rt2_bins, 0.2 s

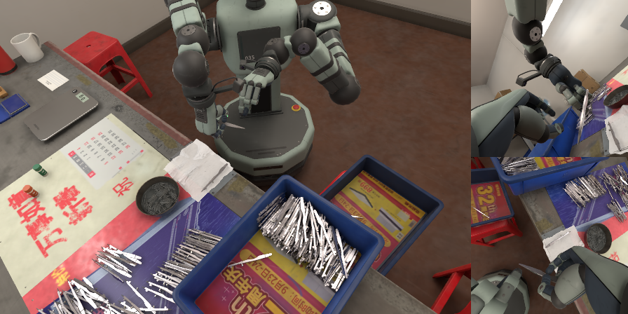R 521 -124 814, -57 37 -74, 62 -39 -68, 0, tips 14 31 90, 16 46 91, 6 37 56, -9 35 50. L 517 -71 846, 66 -39 -65, -60 25 -76, 8, tips 12 -25 105, 13 -54 105, 6 -37 62, -8 -34 56. Camera 1034 -54 1348, -60 -7 -80, 4 99 -12

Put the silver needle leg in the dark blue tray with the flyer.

0 128 128 128 128 128 128 255 128 128 128 128 128 128 128 128 128 128 128 128 126 123 125 111 133 147 227 128 129 128 128 127 128 128 128 128 128 128 128
